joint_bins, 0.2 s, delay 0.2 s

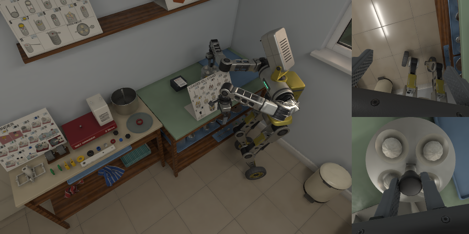R joints 97 -5 88 95 -97 -91 163, 362 -506 993, 0 0 -100, -96 -28 0, 32. L joints 132 35 -117 74 -58 99 -146, 490 231 1166, 0 0 -100, 0 -100 0, 110. Torso joints 402. Base. Camera 839 1038 2154, -6 -64 -76, -99 12 -3

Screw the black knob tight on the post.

128 128 128 128 128 128 129 102 128 128 128 128 128 128 128 255 128 128 128 128
